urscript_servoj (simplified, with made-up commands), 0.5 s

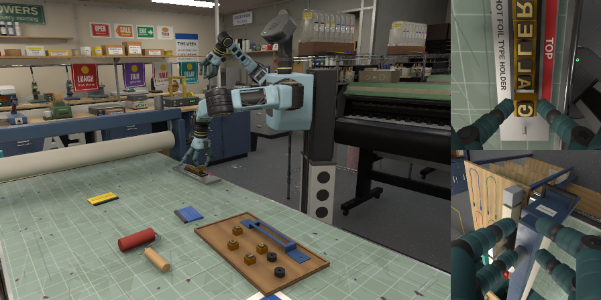R joints 148 80 -102 116 88 -108 -113, 420 -403 454, 52 -24 -82, -63 54 -56, 18, tips 19 -17 131, 19 17 131, -19 17 131, -19 -17 131. L joints 90 23 -108 101 82 -65 118, 438 15 68, 8 -11 -99, -79 -61 0, 112, tips 19 92 115, 19 -92 115, -19 -19 132, -19 18 131. Torso joints 723. Base. Camera 318 1441 514, 0 -97 -26, -100 1 -3
right: servoj([2.5855, 1.4012, -1.7878, 2.0238, 1.5299, -1.8767, -1.9737])
right: rq_move(213)
right: set_thumb([0.019, -0.017, 0.131])
right: set_index([0.019, 0.017, 0.131])
right: set_middle([-0.019, 0.017, 0.131])
right: set_ring([-0.019, -0.017, 0.131])
left: servoj([1.5736, 0.3986, -1.8914, 1.7649, 1.4384, -1.1338, 2.0635])
left: rq_move(0)
left: set_thumb([0.019, 0.092, 0.115])
left: set_index([0.019, -0.092, 0.115])
left: set_middle([-0.019, -0.019, 0.132])
left: set_ring([-0.019, 0.018, 0.131])
set_torso([0.723])
set_base([0.000, 0.000, 0.0000])

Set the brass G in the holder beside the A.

right: rq_move(214)
right: set_index([0.019, 0.017, 0.132])
right: set_middle([-0.019, 0.017, 0.132])
right: set_ring([-0.019, -0.016, 0.130])
left: servoj([1.5432, 0.4028, -1.9092, 1.7573, 1.4016, -1.1040, 2.0749])
left: set_thumb([0.019, 0.092, 0.116])
left: set_middle([-0.019, -0.008, 0.128])
left: set_ring([-0.019, 0.007, 0.128])
set_base([0.000, 0.000, 0.0001])
